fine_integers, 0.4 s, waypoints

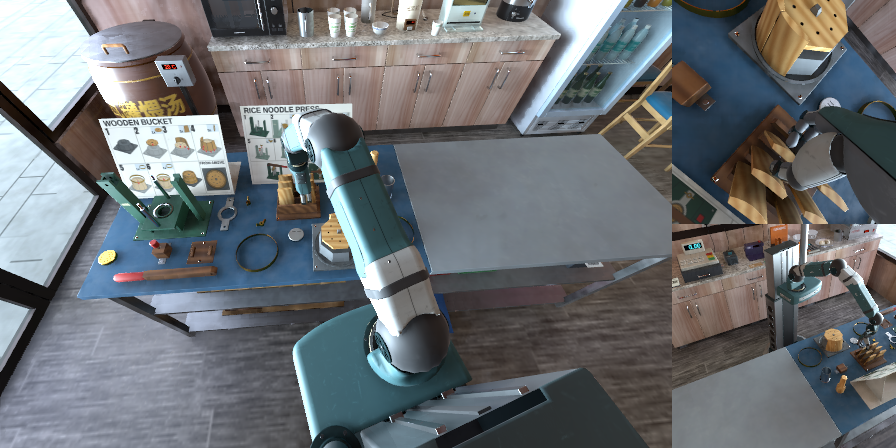R 683 29 97, 58 -16 -80, -77 21 -60, 13, tips 17 47 122, 22 73 99, 4 76 104. Base. Head -19 56. Camera 7 149 835, 53 -19 -83, -33 -94 0
68256,2877,9728,-16204,21105,-7061,1272,1725,4654,12191,2236,7283,9927,448,7570,10447,0,0,0,-3374,9705

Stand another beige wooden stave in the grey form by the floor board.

68261,2877,9742,-16206,21116,-7119,0,1982,6151,11470,2236,7250,9921,446,7563,10451,-3,0,-4,-3355,9707
